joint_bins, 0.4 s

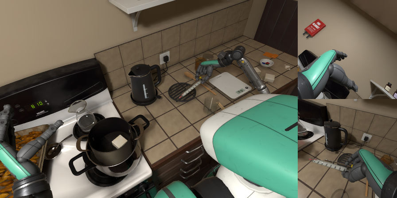R joints 42 48 -3 105 -106 89 -153, 516 -266 188, -4 47 -88, 99 12 2, 11, tips 15 27 124, 16 62 126, 6 45 62, -10 43 56, -22 41 51. L joints 36 33 51 131 65 -69 67, 371 416 497, 75 -64 17, -53 -73 -43, 96, tips 15 12 123, 21 -106 124, 4 -106 125, -13 -107 122, -28 -104 102. Torso joints 270. Camera -6 273 794, 65 -28 -71, -49 -87 -10

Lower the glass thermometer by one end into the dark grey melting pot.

189 112 100 124 125 148 141 0 130 139 121 130 117 120 128 128 128 128 128 128 128 128 128 128 128 128 128 128 128 128 255 128 128 128 128 128 128 128 128 128 128 128 128 128 128 128 128
